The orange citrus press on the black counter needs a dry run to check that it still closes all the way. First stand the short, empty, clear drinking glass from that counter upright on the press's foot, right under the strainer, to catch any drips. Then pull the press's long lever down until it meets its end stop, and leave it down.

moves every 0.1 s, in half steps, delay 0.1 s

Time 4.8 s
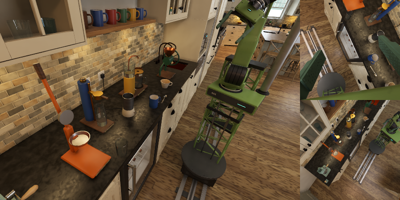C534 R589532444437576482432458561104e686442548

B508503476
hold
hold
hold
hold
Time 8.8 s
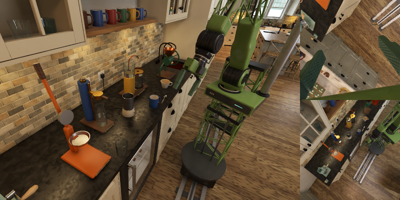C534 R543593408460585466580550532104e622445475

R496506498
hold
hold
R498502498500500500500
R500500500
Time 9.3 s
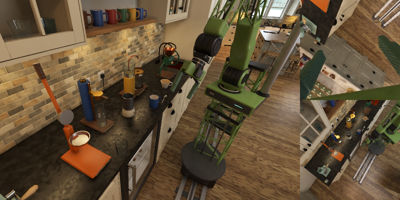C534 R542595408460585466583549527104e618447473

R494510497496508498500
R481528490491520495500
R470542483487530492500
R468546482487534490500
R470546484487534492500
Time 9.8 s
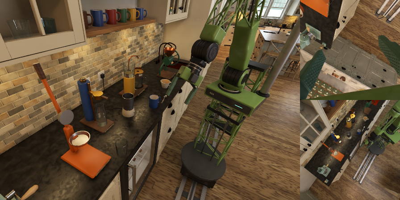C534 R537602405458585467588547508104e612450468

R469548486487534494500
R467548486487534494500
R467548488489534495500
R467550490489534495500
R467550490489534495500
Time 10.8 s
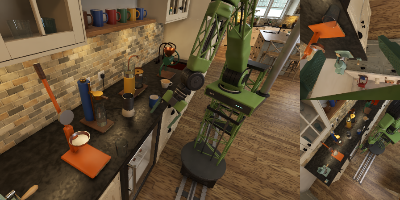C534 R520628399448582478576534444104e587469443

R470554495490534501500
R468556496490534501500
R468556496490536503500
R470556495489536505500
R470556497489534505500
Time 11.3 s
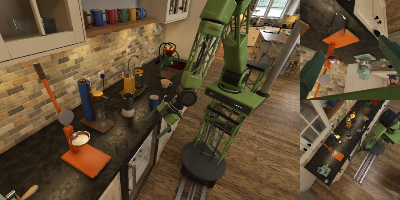C534 R510645398441580491549526417104e576483430

R468556498489534505500
R470558501489536507500
R472558499487534509500
R472558499487534509500
R472558499487534509500
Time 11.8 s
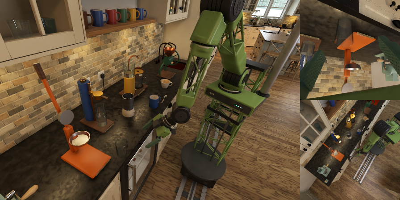C534 R502661397435576503517518403104e566500418

R474558497487532511500
R474556499487530513500
R474556501487530513500
R476550499487528511500
R482538500489522509500
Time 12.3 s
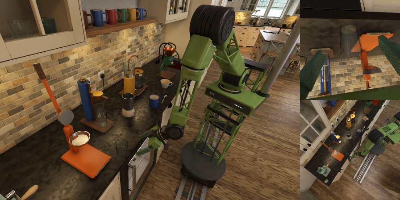C534 R494677397430570514485505401104e557518407

R490522501493512507500
R498510500
R500502500
hold
hold
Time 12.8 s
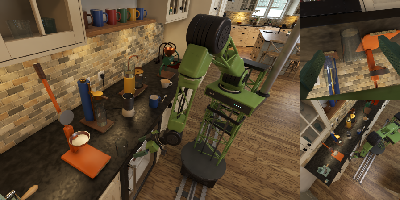C534 R493681397429568516477500403104e555525404

R488506503501500506500
R473514509504500515500
R458522513505500523500
R446524516507500529500
R438526517507500531500
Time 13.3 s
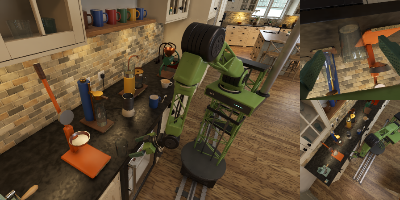C534 R485685399421558519477500403104e551532402

R433526519507500529500
R436518517506500521500
R442510516502500514500
R450506513503500510500
R461506510501500506500
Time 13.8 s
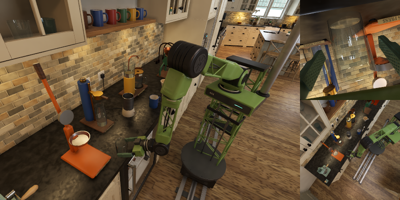C534 R468690404411540521477500403104e540550403

R477504505500500504500
hold
hold
R500500500500498500460
R500498500500498500460
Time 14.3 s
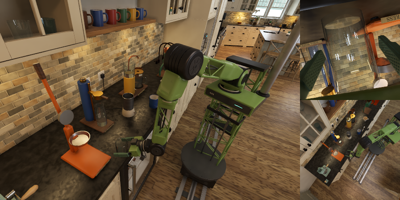C534 R464690405410538522477500403104e537553405

R500498500500500500460
R500500500500500500468
hold
hold
hold
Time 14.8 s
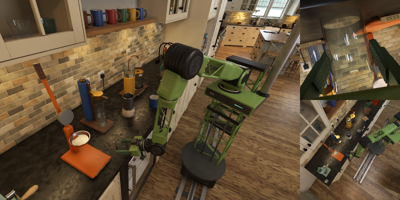C534 R464690405410537521477500403070e537553405

hold
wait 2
R500482500
R496462498
R481450488
R464456476
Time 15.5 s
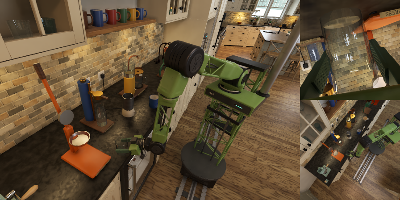C534 R464686405410538521477500403069e538549406

R442476463
R429496454
R421506449
R425504451
R442502461
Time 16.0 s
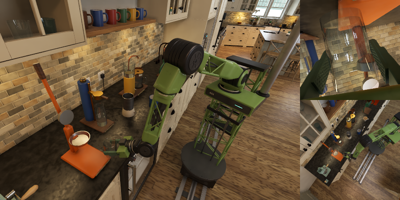C534 R448681394410538521477500403069e537549407

R459504473
R477500485
hold
hold
hold
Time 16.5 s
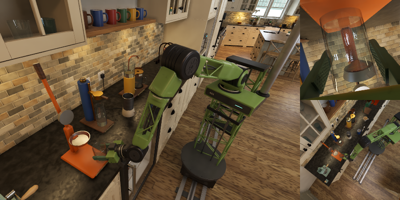C534 R438682388410538521477500403069e535554407

hold
hold
R481504504
R463508508
R448512512
R446508512
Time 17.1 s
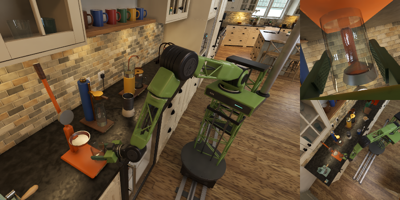C534 R434683389410538521477500403069e533556408

R446502514
R450500513
R452500511
R454500511
R463504510
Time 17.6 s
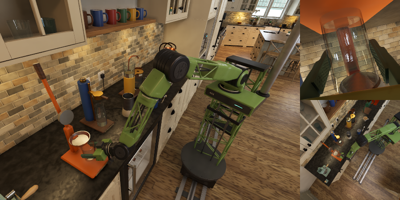C534 R419684392410538521477500403069e526562414

R473506505
R486506502
hold
R502502500500500500500
hold
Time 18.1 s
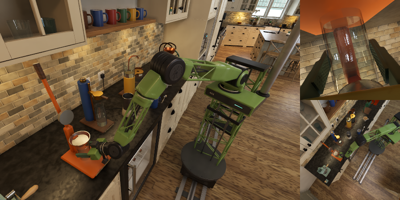C534 R413685394410537521478500403069e523565416

R500502500500500500524
hold
hold
hold
hold
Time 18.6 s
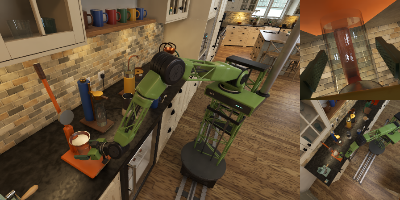C534 R413685394410537521477500403094e523566416

hold
R502500500
R514498498
R531496493
R550494487500502498500
R562492483498502496500
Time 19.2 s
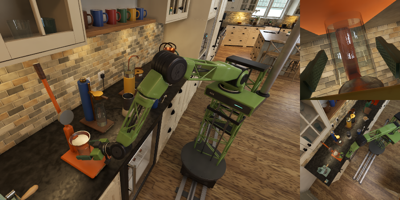C534 R418685393410537521477500403093e525564415

R570492482497500492500
R570494486497500488500
R556496488497500488500
R539498490499500490500
R521500496
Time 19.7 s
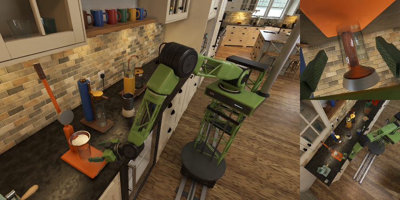C534 R435683389413545520477500403093e533553410

hold
hold
hold
R500480498498502498500
R502456496499504494494
R505428494497508492500
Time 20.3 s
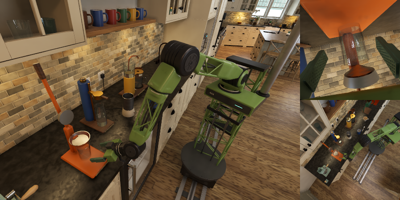C534 R436682388414547520477500403093e534550410

R503412492497510490490
R499400494497510490500
R494398497497508492496
R486398500499508494500
R479398504500508498497
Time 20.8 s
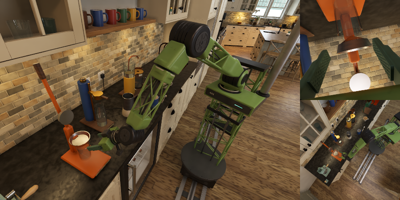C534 R437660387420554525470500405081e542531414

R473400509500508500500
R466402512502508502497
R460402516503508506500
R456406519503506508497
R449406522505506511500
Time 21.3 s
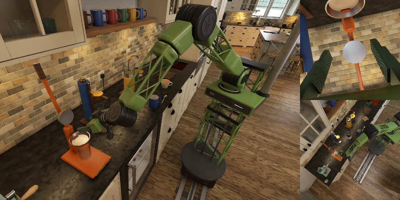C534 R428629389422554532462500407073e546518421

R447406524505506513497
R447410520505504513500
R447408524507504513497
R447406526506504515500
R447408522506504515497
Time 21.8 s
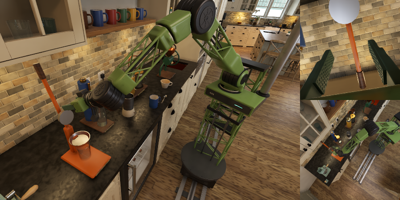C534 R416606395419545538458500409065e545513427

R447408522507504513500
R449414522507506511500
R460430520505504511500
R473450511503502508500
R487472505
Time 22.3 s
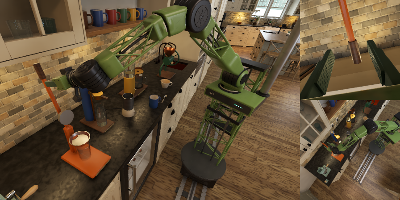C534 R401582402417534544454500411061e542513432

hold
hold
hold
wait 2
R485498506504500504497
R468492517505500511500
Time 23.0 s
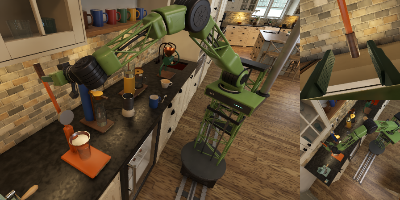C534 R399577403416531545453500412061e542513432

R451490527508500515500
R442486534512500519500
R436486533512500521500
R438486531510500521500
R451486527510498519500
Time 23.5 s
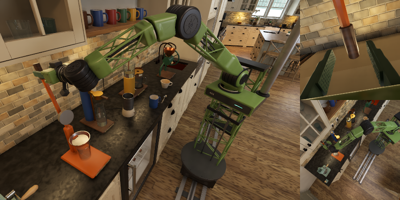C534 R385573410413515547453500412058e534522434

R466488518509498513497
R483494508503500506500
hold
R500500502
R500502502500500502462
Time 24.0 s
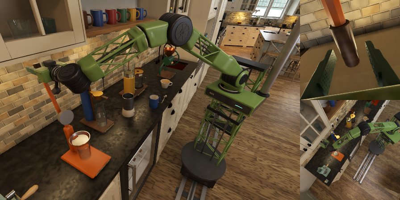C534 R377571414412504547453500412055e528528436

hold
hold
hold
hold
hold
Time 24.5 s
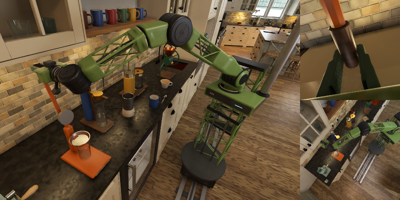C534 R377571414412503547453500412025e528529436

hold
hold
R521496492498500496500
R543492479497500494500
R570490466495500489500
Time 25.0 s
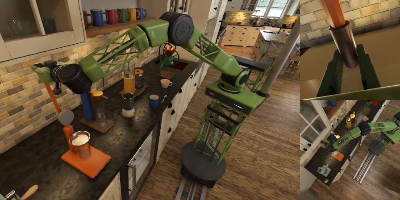C534 R378571413412504547453500412025e529527436

R585492457493500487500
R592498454494502485500
R594504452494502485500
R594512452494500485500
R594518452492500485500
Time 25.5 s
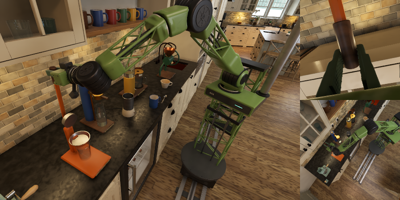C534 R403570400413516546453500412026e543512430

R592524454492500485500
R590530454494500485500
R590538456493500487500
R587544457491502487500
R583552457492502483500
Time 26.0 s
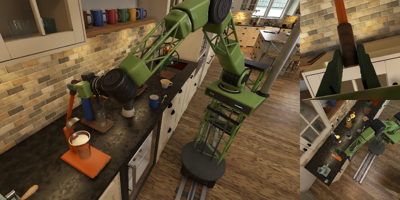C534 R427579387415528544454500411026e557503424

R581558459492500483500
R577566460492500485500
R575570462492500485500
R570576466492500485500
R566580467492500483500
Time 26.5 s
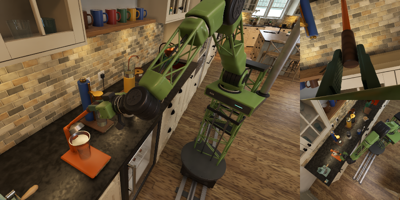C534 R448596376419540543454500411026e565502416

R560586469492500483500
R555590472492500485500
R551596476492500485500
R545596479490502485500
R536592482492500485500
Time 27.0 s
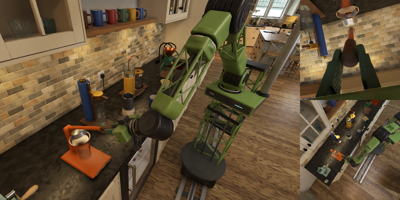C534 R463621369424552540454500411026e568508407

R528584485494500485500
R519568490495502487500
R511550493495500489500
R509544495497500490500
R509544495497500492500
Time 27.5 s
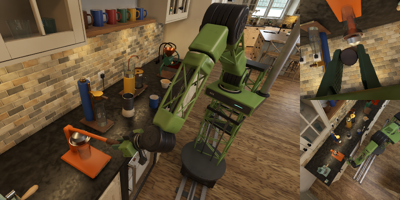C534 R469639366429560537454500411026e566516401

R506542497497502492500
R504540496495502491500
R504540498
R504538498497500494500
R502524498
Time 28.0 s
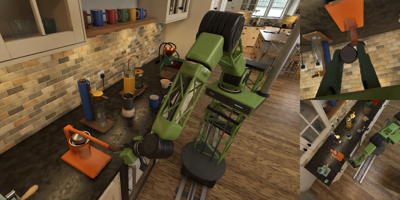C534 R470650365431563536454500411025e563522398

hold
hold
R502520500499500494534
hold
hold
hold
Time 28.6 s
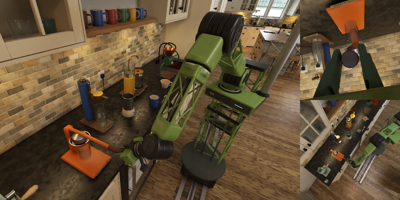C534 R470653365433565535454500411035e563523398

hold
hold
R504494496
R513482493
R526468487498500498500
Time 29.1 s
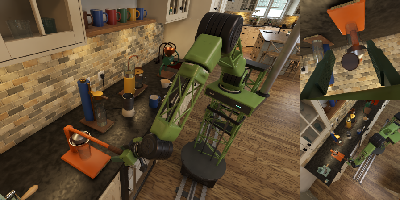C534 R471652365433566535454500411059e563522398

R536454480496500496500
R545446477497500494500
R547444475499500494500
R539454478499502494500
R528464485
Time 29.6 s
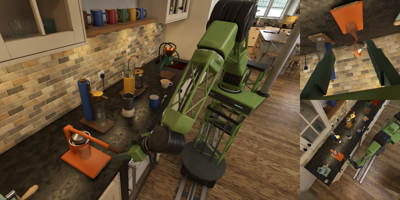C534 R481639359436569534454500411059e572512399

R517478492498500498500
R509490495
hold
hold
hold
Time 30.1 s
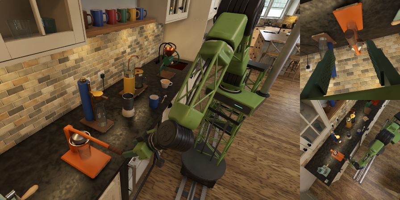C534 R485634357437571533453500412059e576508400

hold
hold
hold
hold
hold
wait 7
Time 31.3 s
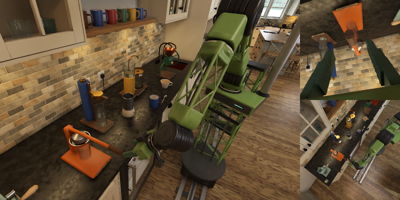C534 R485634357437571533453500412059e575508400

done
